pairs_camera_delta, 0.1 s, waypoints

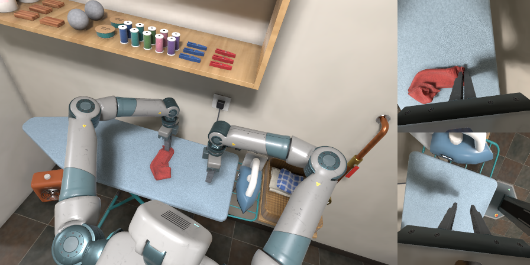R 44 180 1022, -12 69 72, -10 71 -70, 40. L -157 76 1219, -12 71 69, 34 -63 70, 4. Base. Camera 1844, 11 -68 -72

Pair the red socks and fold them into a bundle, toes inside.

R: position x=+0 y=+0 z=-1 rotation rx=+0.1 ry=-0.1 rz=-0.2 | L: position x=-7 y=-9 z=-51 rotation rx=+2.0 ry=+0.8 rz=-0.4 grip=-4 | base forward=+0 left=+0 turn_left=+0.0
